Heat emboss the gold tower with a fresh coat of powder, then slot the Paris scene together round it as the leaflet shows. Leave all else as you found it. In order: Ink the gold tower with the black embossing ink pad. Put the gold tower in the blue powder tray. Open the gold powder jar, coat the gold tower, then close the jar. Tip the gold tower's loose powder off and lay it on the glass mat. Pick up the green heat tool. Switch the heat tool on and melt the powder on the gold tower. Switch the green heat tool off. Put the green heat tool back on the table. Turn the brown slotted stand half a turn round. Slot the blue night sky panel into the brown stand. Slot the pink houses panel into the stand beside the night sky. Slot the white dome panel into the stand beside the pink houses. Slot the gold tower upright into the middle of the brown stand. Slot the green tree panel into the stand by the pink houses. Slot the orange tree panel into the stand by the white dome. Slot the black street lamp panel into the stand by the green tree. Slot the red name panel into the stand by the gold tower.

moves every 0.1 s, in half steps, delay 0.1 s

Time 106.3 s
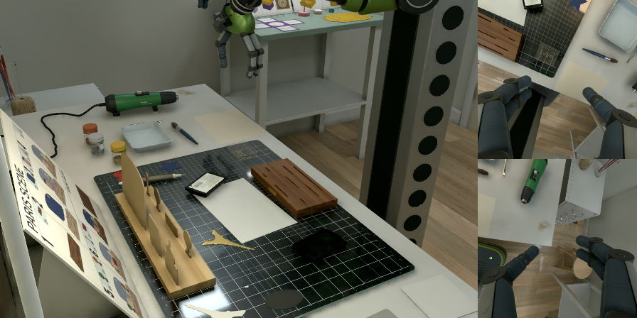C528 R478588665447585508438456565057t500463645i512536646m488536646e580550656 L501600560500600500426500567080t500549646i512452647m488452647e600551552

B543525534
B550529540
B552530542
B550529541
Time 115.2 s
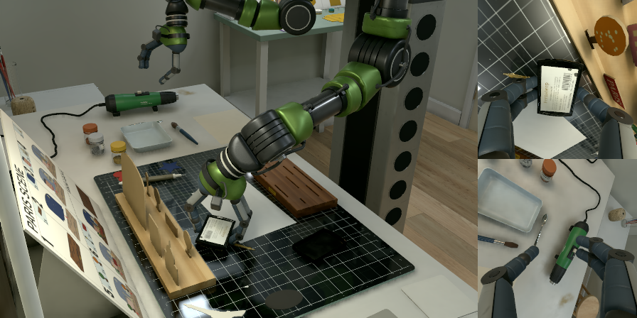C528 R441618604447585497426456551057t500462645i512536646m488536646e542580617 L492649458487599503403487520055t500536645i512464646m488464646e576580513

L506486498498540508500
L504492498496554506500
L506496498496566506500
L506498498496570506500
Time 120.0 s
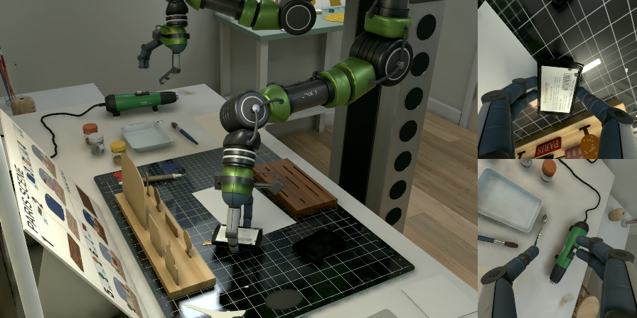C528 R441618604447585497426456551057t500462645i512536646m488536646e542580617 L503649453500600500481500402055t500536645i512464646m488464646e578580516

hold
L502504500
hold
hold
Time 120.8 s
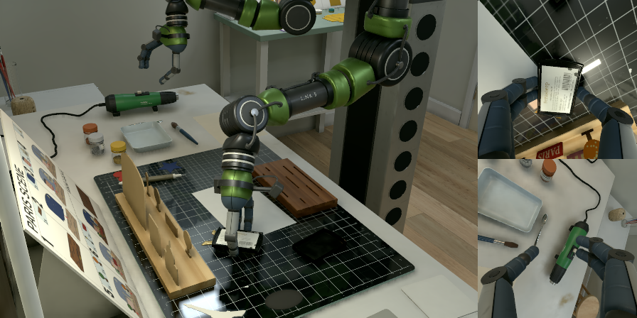C528 R441618604447585497426456551057t500462645i512536646m488536646e542580617 L503651453503600499480500402055t500537645i512464646m488464646e577580516

L496484502496498480500
L496480502496496482500
L496478506496488486500
L496476508496478490500
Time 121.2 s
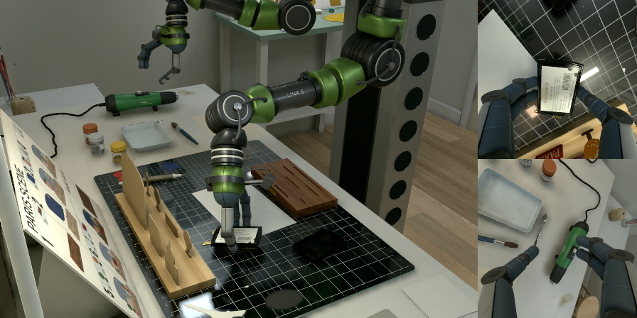C528 R441618604447585497426456551057t500462645i512536646m488536646e542580617 L502648453515599497481500402055t500537645i512464646m488464646e573580513

L496476514496460494500
L494478518494446496500
L494480522494434498500
L492484526494430498500
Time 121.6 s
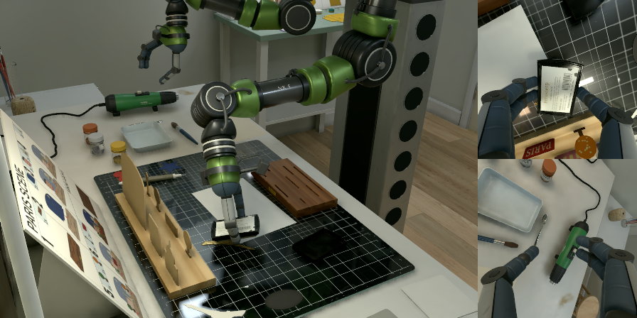C528 R441618604447585497426456551057t500462645i512536646m488536646e542580617 L501645456519598499506498400055t500537645i512464646m488464646e568579512

L492486526494428496500
L492490526494428496500
L492492528494428496500
L494496528494428500500
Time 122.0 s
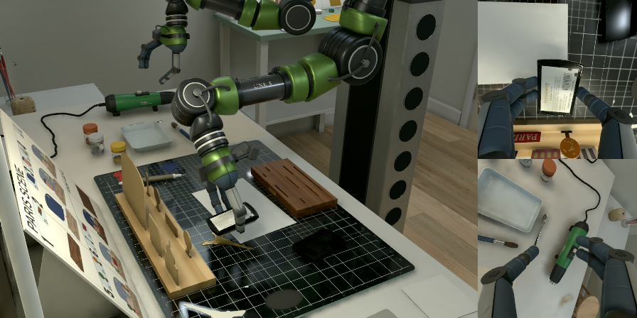C528 R441618604447585497426456551057t500462645i512536646m488536646e542580617 L499643460520598503547493412055t500536645i512464646m488464646e559577509

L494498530492432508500
L494498530492436516500
L496498532490442530500
L498498532490446540500
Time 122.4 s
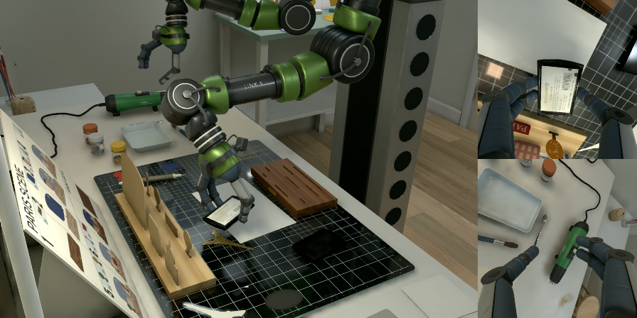C528 R441618604447585497426456551057t500462645i512536646m488536646e542580617 L498642465512599505578493438055t500536645i512464646m488464646e555575507

L500500530492446544500
L498500528496444542500
L496500526500440538500
L496500526502438536500
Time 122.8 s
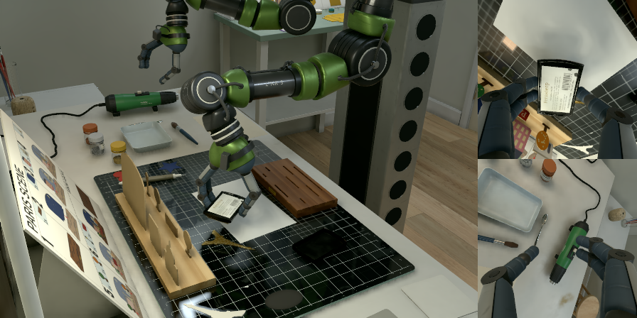C528 R442618605447585497426456551057t500462645i512536646m488536646e543580617 L496643470487599499594512467055t500536645i512464646m488464646e565578511

L496500524506436532500
L498500524510436528500
L498498522512434524500
L498500522516434520500
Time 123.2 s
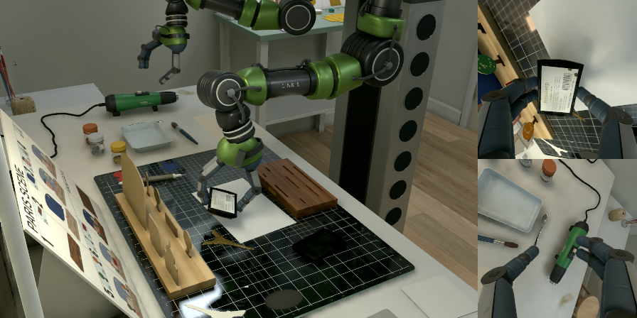C528 R441618604447585497426456551057t500462645i512536646m488536646e542580617 L495643474470595494595531504055t500536645i512464646m488464646e572580514

L496498520518432514500
L496500520520432510500
L494498520522432504500
L494500520524438500500
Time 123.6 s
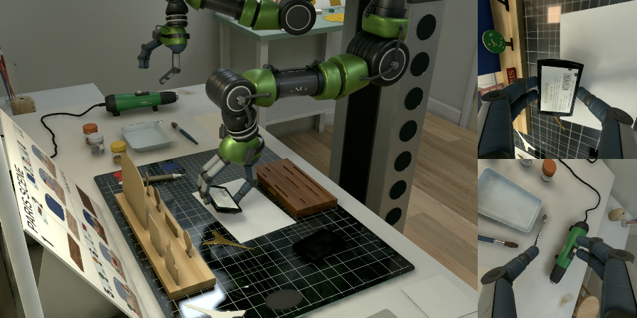C528 R441618604447585497426456551057t500462645i512536646m488536646e542580617 L494643478465593489582536545055t500536645i512464646m488464646e575580515

L496498514518456498500
hold
hold
L502500502502500500500
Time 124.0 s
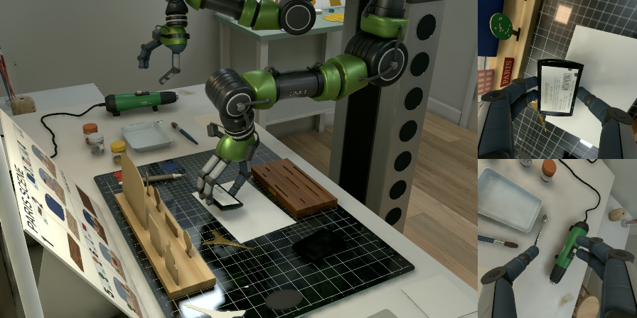C528 R441618604447585497426456551057t500462645i512536646m488536646e542580617 L493643480468594490568530566055t500536645i512464646m488464646e575580515

hold
hold
L500498506510478496500
L496498514518456492500
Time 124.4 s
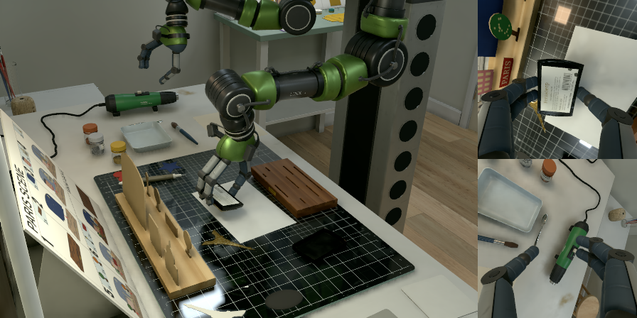C528 R441618604447585497426456551057t500462645i512536646m488536646e542580617 L493643480468594491568529567055t500536645i512464646m488464646e574580515

L492498520526442486500
L490498524528438482500
L490498524530440476500
L490498528528440472500
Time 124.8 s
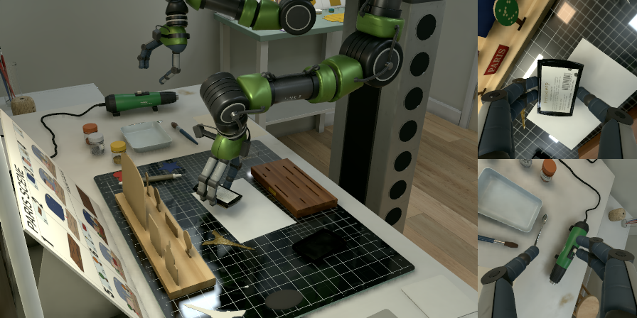C528 R441618604447585497426456551057t500462645i512536646m488536646e542580617 L492643484479598496544513589055t500536645i512464646m488464646e571579513

L488498528526442470500
L488498532522442470500
L490498532516440476500
L492500532510436482500
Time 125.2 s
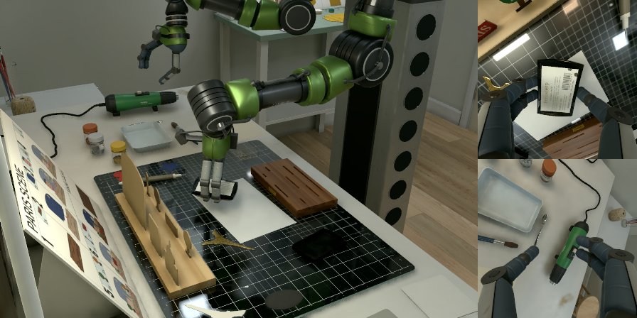C528 R441618604447585497426456551057t500462645i512536646m488536646e542580617 L490643489496600507510494599055t500536645i512464646m488464646e566578510

L494500530502432490500
L494498530498430494500
L494498530494428498500
L492498530494428498500
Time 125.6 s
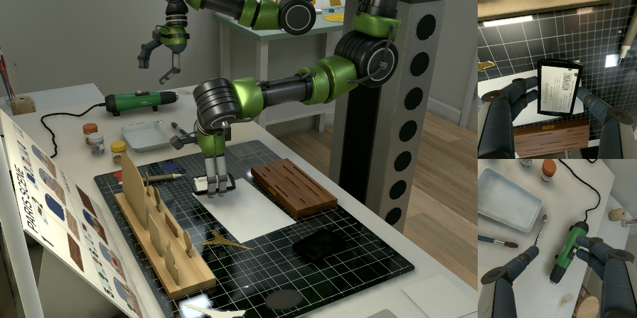C528 R441618604447585497426456551057t500462645i512536646m488536646e542580617 L488643494500600507470493595055t500536645i512464646m488464646e569579512

L492500530494428498500
L492502532494430498500
L492508534492432498500
L492514536492438500500
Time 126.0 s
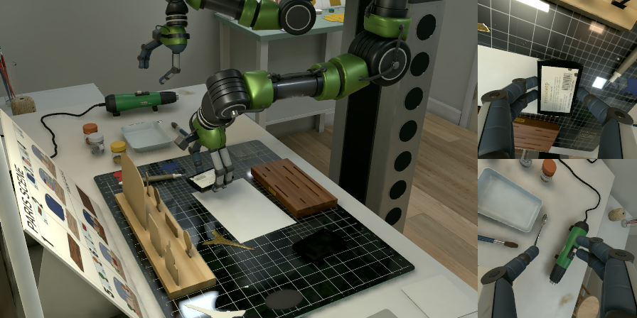C528 R441618604447585497426456551057t500462645i512536646m488536646e542580617 L486643499500600504433498574055t500536645i512464646m488464646e577580517

L490526536494452500500
L492534534496468500500t500488499i500511498m500511498
L494534526498482500500t500496500i500504500m500504500
L496528516t500501500i500499500m500499500
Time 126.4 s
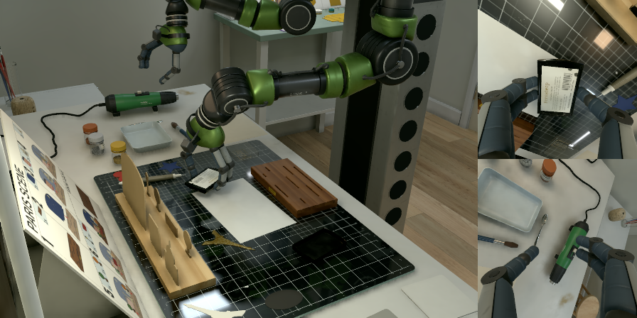C528 R441618605447585497426456551057t500462645i512536646m488536646e542580617 L484648505501600500415501553056t500537645i512465646m488464646e581580519

L500518508500498502500t500501500i500497500m500498500
L500508502t500503500i500496500m500496500
Lt500504500i500496500m500496500
L502496500t500505500i500495500m500495500
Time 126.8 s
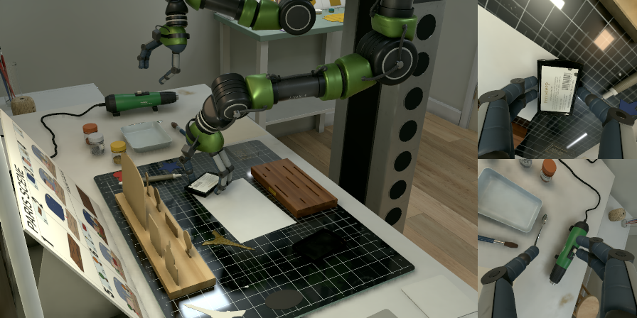C528 R441618604447585497426456551057t500462645i512536646m488536646e542580617 L484651506500600500414500551061t500540645i512461647m488461647e581580519

L502480500
L502462500
L502444500
L502436500
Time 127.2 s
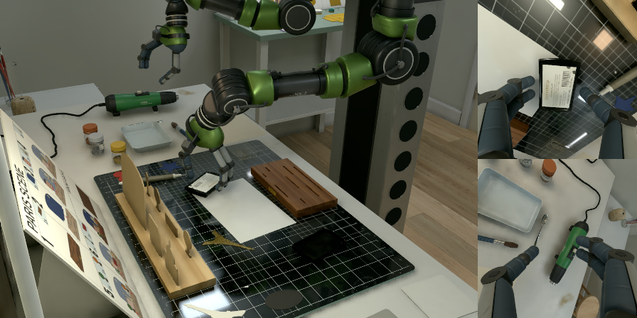C528 R441618604447585497426456551057t500462645i512536646m488536646e542580617 L484647506500600500414500551069t500544645i512457647m488458647e582580519

L502450500
hold
hold
hold
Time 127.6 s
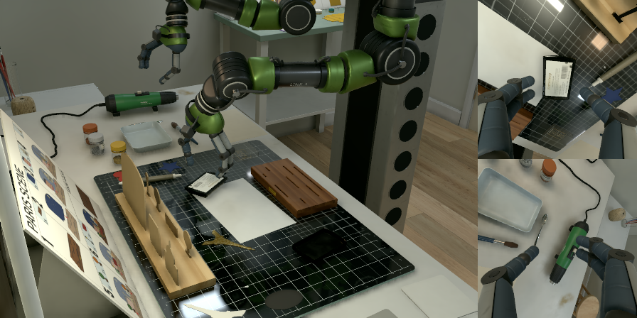C528 R441618604447585497426456551057t500462645i512536646m488536646e542580617 L484640506500600500414500551069t500544645i512457647m488457647e583580519

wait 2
Lt500505501i500495501m500495501
Lt500515502i500485502m500485502
Lt500524502i500480502m500480502
Lt500524500i500474499m500474499
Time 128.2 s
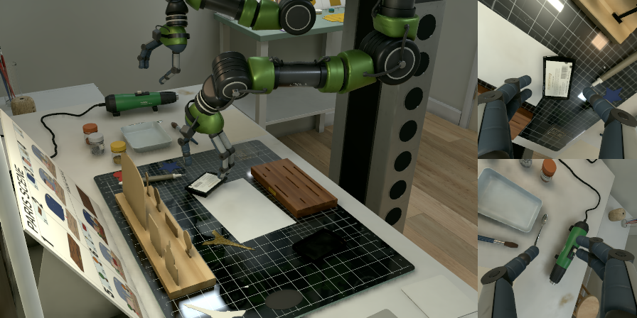C528 R441618604447585497426456551057t500462645i512536646m488536646e542580617 L484640506500600500414500551087t500553647i512448648m488448648e583580519

Lt500516498
Lt500509498
hold
hold
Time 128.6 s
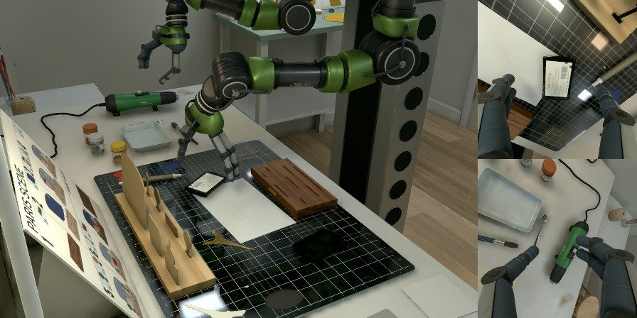C528 R441618604447585497426456551057t500462645i512536646m488536646e542580617 L484640506500600500414500551126t500574646i512427647m488427647e582580519

L502494500500514500500t500496500i500504500m500503500
L502490496500532498500t500488500i500511500m500511500
L504488490502550496500i500511500m500511500
L506492484502560494500t500490499i500510499m500510499
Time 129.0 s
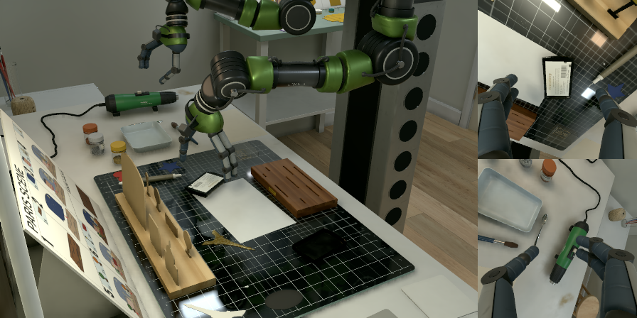C528 R441618604447585497426456551057t500462645i512536646m488536646e542580617 L484639506501600500420501560116t500567646i512434647m488434647e582580519

L508496478502566494500t500490499i500510499m500510499
L508498474502570494500t500489500i500511500m500511500
L510500474502570496500t500488500i500512500m500512500
L508500472502570496500t500488500i500512499m500512499
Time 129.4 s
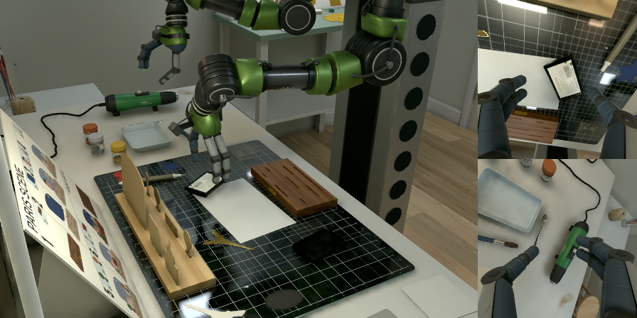C528 R441618604447585497426456551057t500462645i512536646m488536646e542580617 L485638502504600500450502586091t500555646i512447647m488446647e574580516

L510502472500570494500t500489495i500511495m500512495
L510500472500570494500t500488490i500512489m500512489
L510500472498568498500t500487484i500513485m500513485
L510500472496566502500t500488488i500511489m500511489
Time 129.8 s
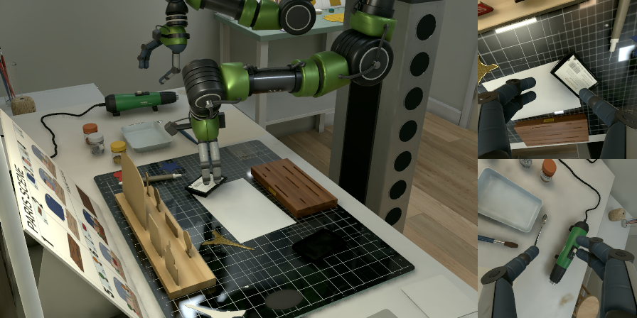C528 R441618604447585497426456551057t500462645i512536646m488536646e542580617 L487639497506600498490503599060t500540639i512463639m488463639e566579513

L514502472488564510500t500489493i500510494m500510494
L514502472482562520500t500490498i500510498m500510498
L516502474478560524500t500488499i500513499m500513499
L514502476478558526500t500498499i500502499m500502499
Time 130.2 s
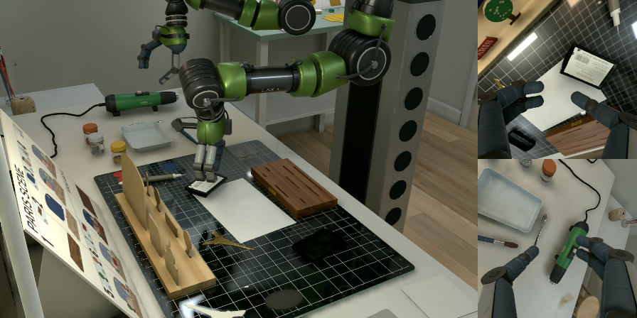C528 R441618604447585497426456551057t500462645i512536646m488536646e542580617 L488639492496599490527511596033t500526630i512475631m488475631e565578512

L512502476476560522500t500494497i500504498m500504498
L512502476474562518500t500497500i500502500m500501500
L510502476474564512500t500495498i500504499m500504499
L512502478474564506500t500493497i500506498m500506498
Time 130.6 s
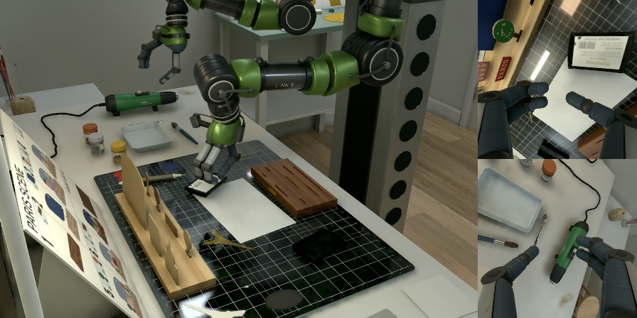C528 R441618604447585497426456551057t500462645i512536646m488536646e542580617 L490640488478596481557528577022t500520628i512481630m488480630e572580515

L510502480474566502500t500501501i500500501m500500501
L510502480476566498500t500498500i500502500m500501500
L508500480476566492500t500501503i500500502m500500502
L508500480478566486500t500498500i500502500m500502500
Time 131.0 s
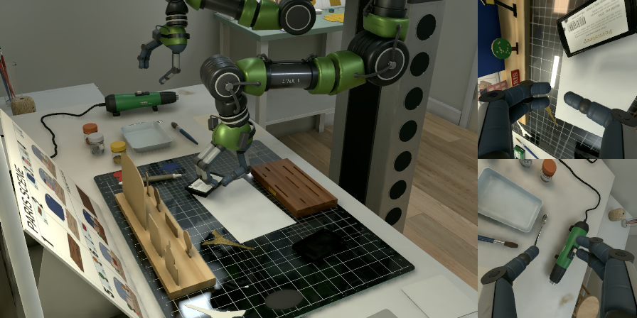C528 R441618604447585497426456551057t500462645i512536646m488536646e542580617 L491640484469592477581538545017t500517628i512483630m488483630e576580517

L508502480480566482500t500500502i500500501m500501501
L508502478482564478500
L508500478484562476500t500501501
L508500478486562474500
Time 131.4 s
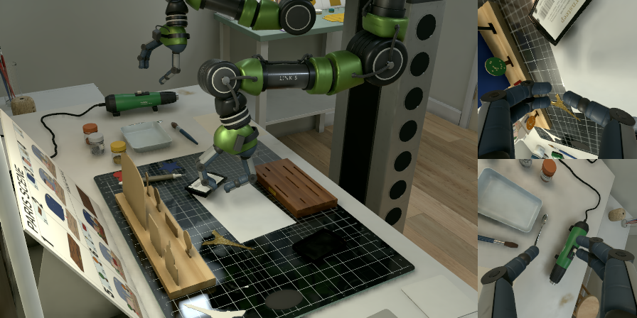C528 R441618604447585497426456551057t500462645i512536646m488536646e542580617 L493641480470593479595531505016t500517630i512484631m488484631e575580517

L506500476488560470500
L506500476492560466500
L506500474494556460500
L508500472496554458500
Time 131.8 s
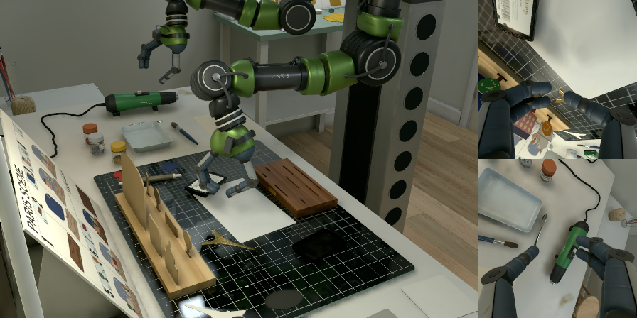C528 R441618604447585497426456551057t500462645i512536646m488536646e542580617 L494641476481597482594513469016t500517630i512484631m488484631e572580516

L508502470498556460500
L510502470498558466500
L510502470500564476500
L512502472500566482500
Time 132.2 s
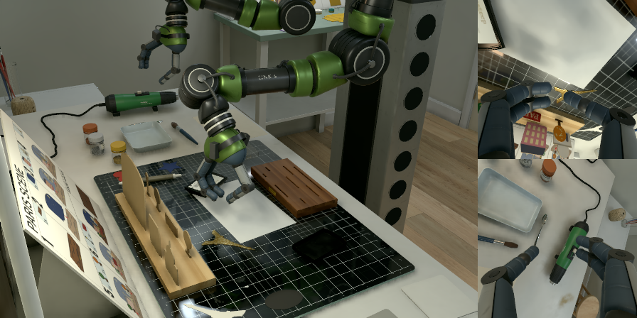C528 R441618604447585497426456551057t500462645i512536646m488536646e542580617 L495641471498599485579493439016t500517630i512484631m488484631e565578514

L512500472500568488500
L510500472500568492500
L512502472500570494500
L510502472500570496500
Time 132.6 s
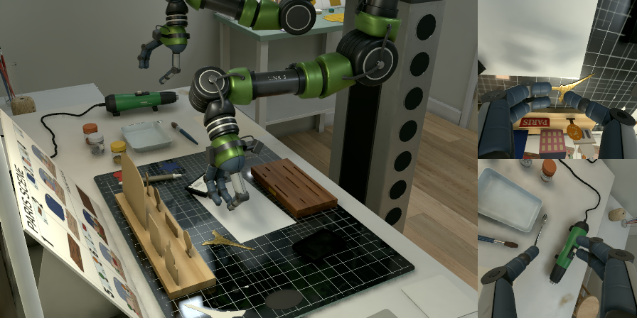C528 R441618604447585497426456551057t500462645i512536646m488536646e542580617 L497642466500599487547489413016t500517630i512484631m488484631e570579515

L512502472500570496500
L510502472500570496500
L512502470500570496500
L512500472500570496500
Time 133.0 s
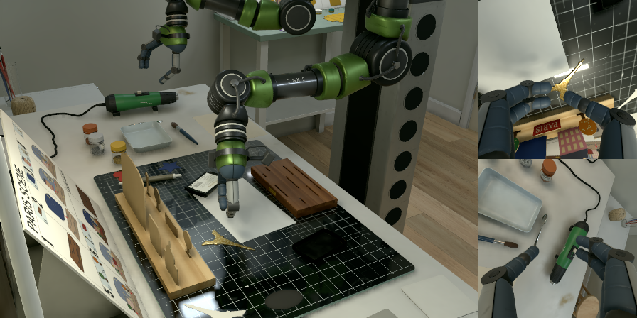C528 R441618604447585497426456551057t500462645i512536646m488536646e542580617 L499642461498599488506489401016t500517630i512484631m488484631e578580517

L512502472500570496500
L510504474500568498500
L510516476500558498500
L508526480500544500500
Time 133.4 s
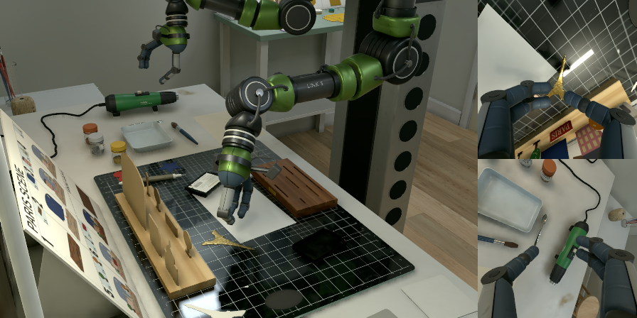C528 R441618604447585497426456551057t500462645i512536646m488536646e542580617 L500643456496599491466490407016t500517630i512484631m488484631e583580519

L506540488500528500500
L504542494
L502532500
hold
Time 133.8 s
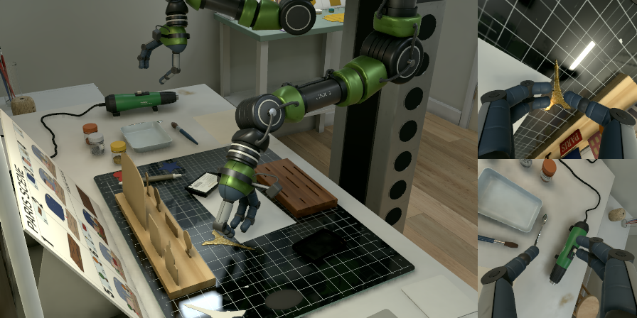C528 R441618604447585497426456551057t500462645i512536646m488536646e542580617 L501650454495600492451490414016t500517630i512484631m488484631e584580520

L502504502498500500500
L502500502
hold
hold
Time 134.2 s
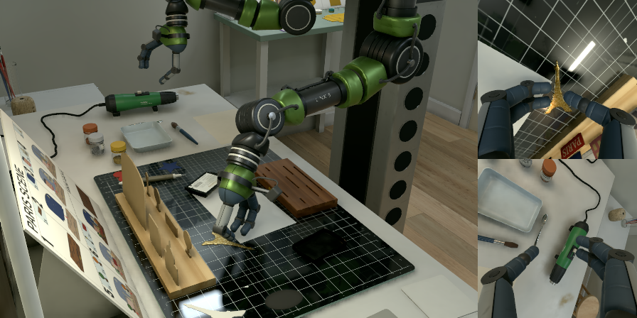C528 R441618604447585497426456551057t500462645i512536646m488536646e542580617 L501651454495599491451490414016t500517630i512484631m488484631e584580520

L502504500
L504512498
L504518498
L504518498
L502514500
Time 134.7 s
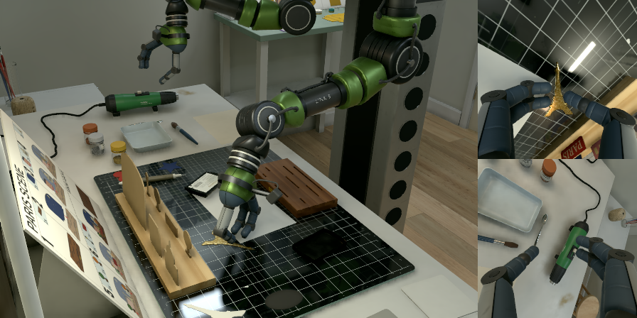C528 R441618604447585497426456551057t500462645i512536646m488536646e542580617 L501653454495599491451490414016t500517630i512484631m488484631e584580520

L502510500
L502506500
hold
hold
